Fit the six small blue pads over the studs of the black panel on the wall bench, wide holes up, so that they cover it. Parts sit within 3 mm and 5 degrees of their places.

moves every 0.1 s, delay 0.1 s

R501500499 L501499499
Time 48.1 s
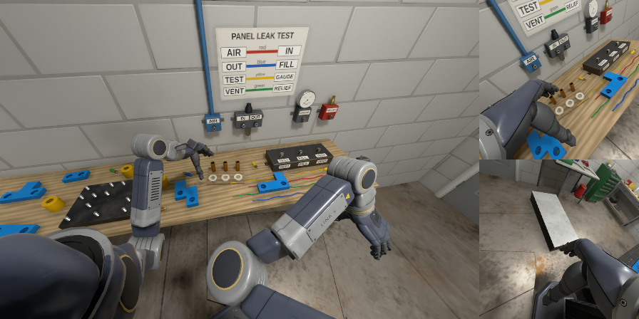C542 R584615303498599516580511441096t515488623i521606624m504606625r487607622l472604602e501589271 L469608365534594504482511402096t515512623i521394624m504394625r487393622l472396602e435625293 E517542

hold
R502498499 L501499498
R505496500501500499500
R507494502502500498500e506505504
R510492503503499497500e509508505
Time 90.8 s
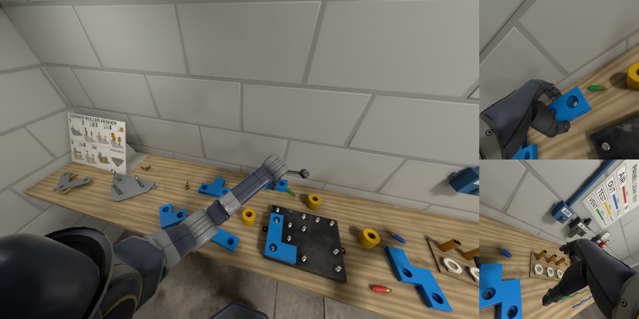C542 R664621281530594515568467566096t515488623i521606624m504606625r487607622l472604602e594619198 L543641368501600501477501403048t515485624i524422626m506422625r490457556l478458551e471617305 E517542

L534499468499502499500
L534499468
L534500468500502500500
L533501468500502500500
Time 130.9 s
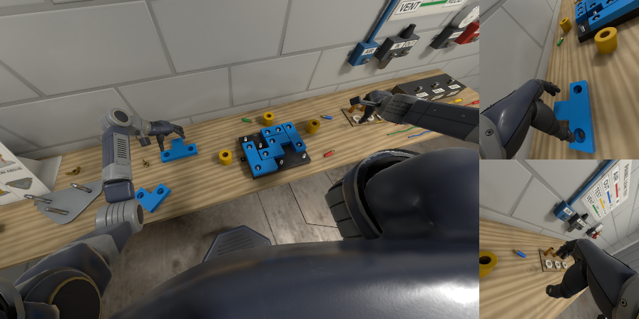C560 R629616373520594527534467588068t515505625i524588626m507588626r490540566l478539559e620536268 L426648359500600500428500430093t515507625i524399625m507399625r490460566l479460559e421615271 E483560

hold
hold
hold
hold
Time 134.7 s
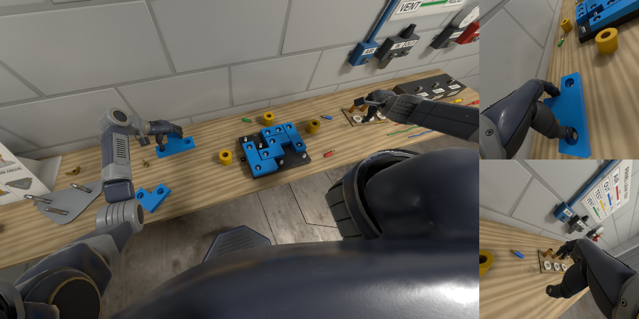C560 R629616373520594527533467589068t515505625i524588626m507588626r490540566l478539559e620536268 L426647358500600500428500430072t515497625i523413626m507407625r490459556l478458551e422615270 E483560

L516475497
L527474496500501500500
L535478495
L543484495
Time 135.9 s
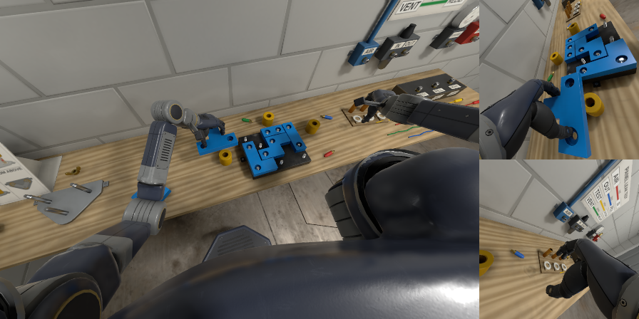C560 R629616373520594527533467589068t515505625i524588626m507588626r490540566l478539559e620536268 L478634353500600499427500432072t515497625i523414626m507407625r490458556l478458551e436618273 E483560

L549498494500501499500
L548499494
L548499494500501500500
L549498494
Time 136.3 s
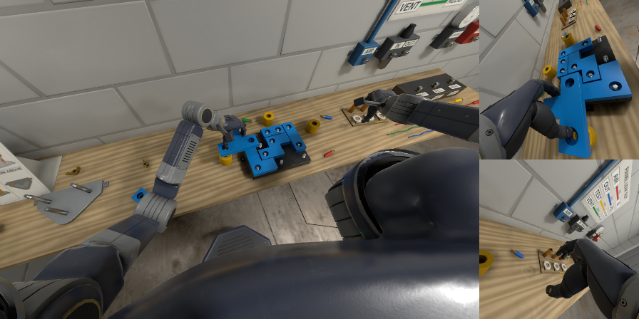C560 R629616373520594527533467589068t515505625i524588626m507588626r490540566l478539559e620536268 L500634351501600499426500433072t515497625i523414626m507407625r490458556l478458551e443617275 E483560

L549498494
L549498494501501499500
L548498494e520488512
L548499494500501499500
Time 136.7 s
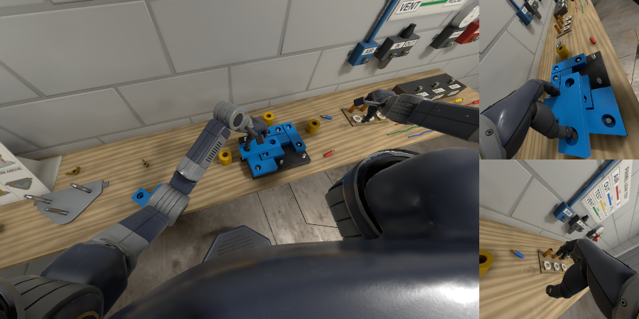C560 R629616373520594527533467589068t515505625i524588626m507588626r490540566l478539559e620536268 L522634349501600499425500434072t515497625i523414626m507407625r490458556l478458551e452613280 E483560

L547499494
L547500494
L545502494
L540505495500501500500
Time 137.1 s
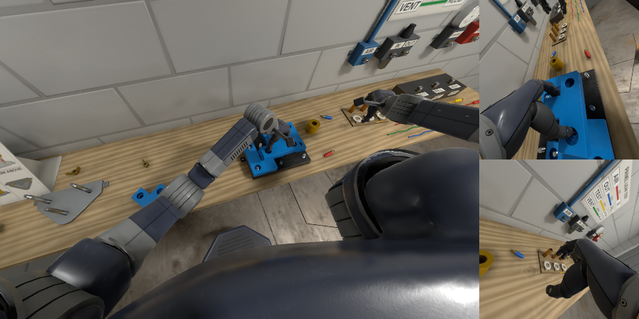C560 R629616373520594527533467589068t515505625i524588626m507588626r490540566l478539559e620536268 L545635347501600499424500434072t515497625i523414626m507407625r490458556l478458551e465606285 E483560

L533508496
L525512496
L516515497
L507513498
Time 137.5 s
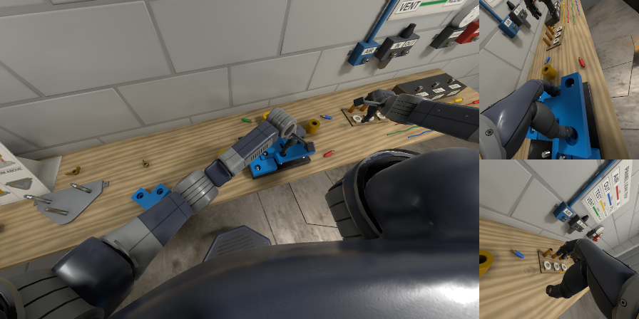C560 R629616373520594527533467589068t515505625i524588626m507588626r490540566l478539559e620536268 L556640346500600498424499435072t515497625i523414626m507407625r490458556l478458551e472602285 E483560

L501509499
L499504498
L499500498
hold
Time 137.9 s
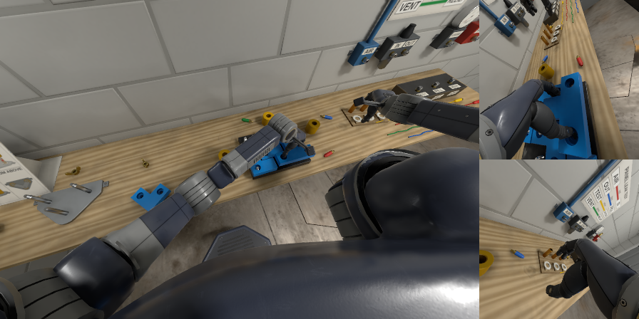C560 R629616373520594527533467589068t515505625i524588626m507588626r490540566l478539559e620536268 L558644346501600499424500435072t515497625i523414626m507407625r490458556l478458551e474602284 E483560

hold
L500501498501500499500
L500503498
L499503498501500500500
L499502498
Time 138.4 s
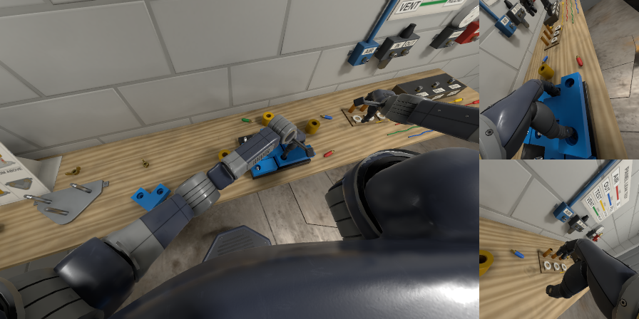C560 R629616373520594527533467589068t515505625i524588626m507588626r490540566l478539559e620536268 L558645345501600499424501435072t515497625i523414626m507407625r490458556l478458551e474603284 E483560

L499502498
L499502499
L500502499
L500503498
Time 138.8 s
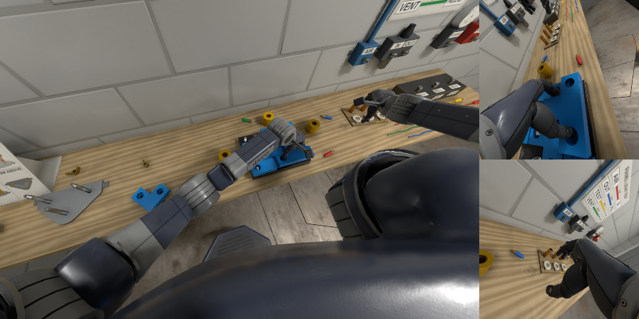C560 R629616373520594527533467589068t515505625i524588626m507588626r490540566l478539559e620536268 L558647346501600500424501435072t515497625i523414626m507407625r490458556l478458551e474603283 E483560

L499503498
L499503499
L499501499
hold
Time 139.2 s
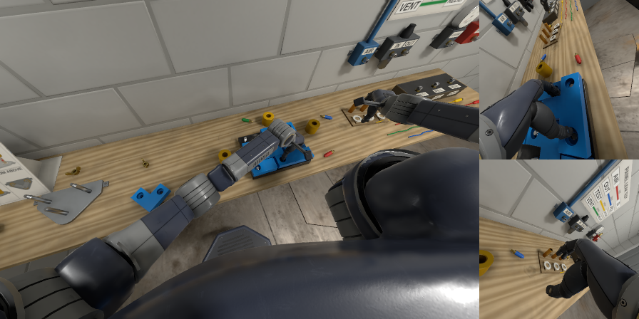C560 R629616373520594527533467589068t515505625i524588626m507588626r490540566l478539559e620536268 L558649346501600500424501435072t515497625i523414626m507407625r490458556l478458551e474604283 E483560

hold
L499501498t500482500i500508500m499509500
Lt500499500i500500501m500500501
Lt500501500i500498500m500498500
Lt500502500i500497500m500497500
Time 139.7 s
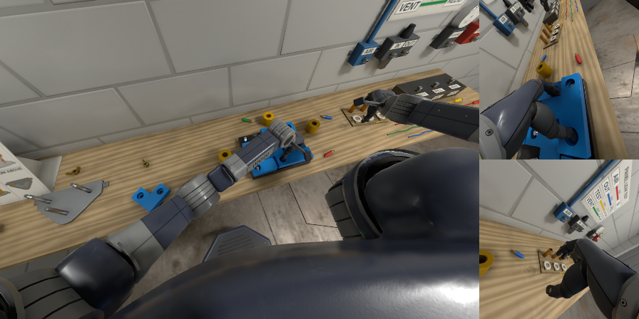C560 R629616373520594527533467589068t515505625i524588626m507588626r490540566l478539559e620536268 L558649346502600501424502435076t515499625i523412626m507406625r490458556l478458551e474604283 E483560

Lt500503500i500497500m500496500
L499500499t500502500i500497500
hold
Lm500498500
L499496499
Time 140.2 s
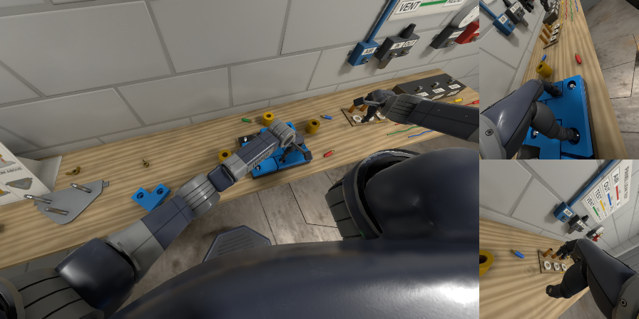C560 R629616373520594527533467589068t515505625i524588626m507588626r490540566l478539559e620536268 L558649346501600500424501435081t515502625i523409626m507403625r490458556l478458551e474604283 E483560

L499488499
L496485494i500497500m500501500r500501502l500501501
L488491485i500496500m500502500r501503503l501503503
L486500484t500501500m499503500r500501506l500501504
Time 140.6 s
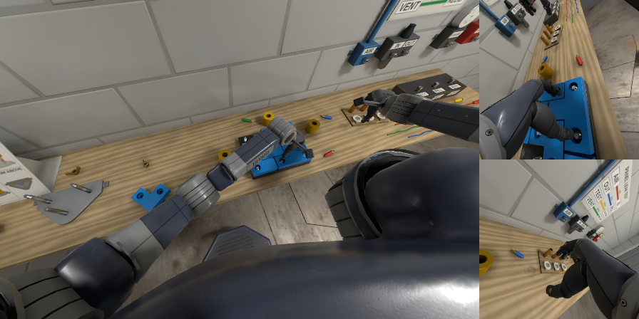C560 R629616373520594527533467589068t515505625i524588626m507588626r490540566l478539559e620536268 L557645345501600500424501435082t515502625i523408626m507401625r490458556l478458551e473604283 E483560

L492506491i500498499r500500504l500501503
L498510497r500500503l500499504
L500512499r500500502l501501504
L500509499r500500502l501501504
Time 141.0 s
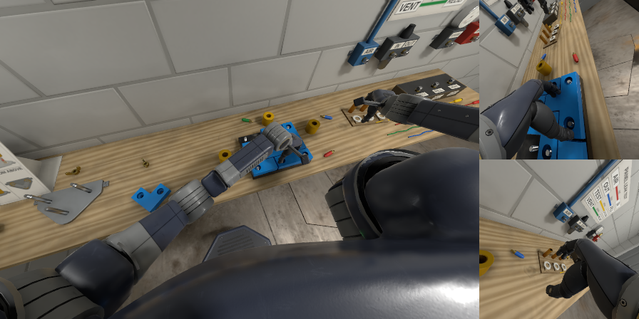C560 R629615373520594527533467589068t515505625i524588626m507588626r490540566l478539559e620536268 L554647341501600500424501435083t515503625i523405625m506404625r490460562l478460556e469609281 E483560

L499504499r500500502
L498499498t500499500m500499500r500500502
L499489498m500498500r500500502
L493478497501502500500t500495500i500504500m500504500
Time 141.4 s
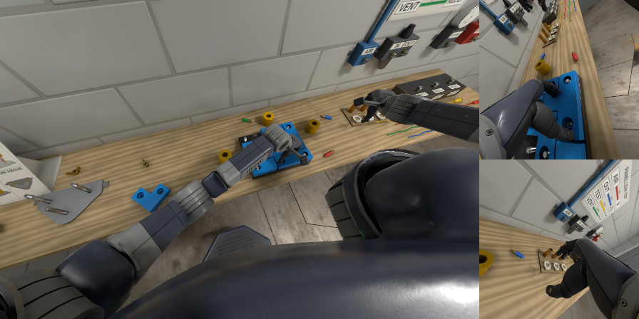C560 R629616373520594527533467589068t515505625i524588626m507588626r490540566l478539559e620536268 L554649341501600500424501435084t515503624i523404625m506404625r490460564l479461559e469609281 E483560

L483473494502506500500t500495501m500503501
L471477489504510499500t500483501i500510501m500510500r500500498l500499498
L462482486506512498500t500498500i500502500m500502500r500500501l500499500
L456489484508513498500t500490500i500506501m500506500r500500499l500500499
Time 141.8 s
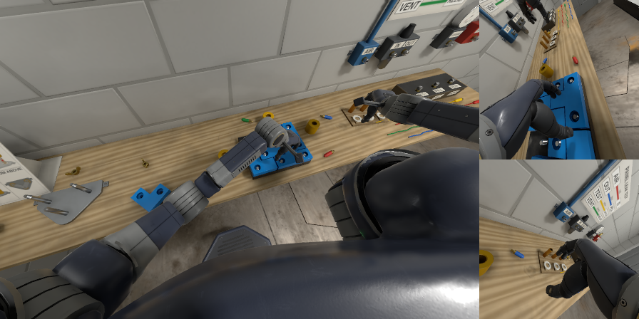C560 R629616373520594527533467589068t515505625i524588626m507588626r490540566l478539559e620536268 L545638338502600505418505444066t515492626i523411626m506411625r490460565l478461559e459614278 E483560

L454494483509514498500t500507499i500497500m500497500r500500502l500500501
L453498483510514498500r500500501e466521472
L453499483511514499500
L453500483511514500500
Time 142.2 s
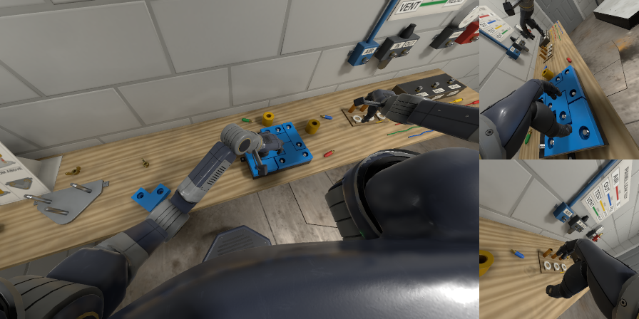C560 R629615373520594527533467589068t515505625i524588626m507588626r490540566l478539559e620536268 L528636333507598517409514460070t515495625i523410626m506410625r490460566l478461559e448621269 E483560

L452500483510514500500
L450501483508514501500
L450501483506514503500
L450501483504514504500
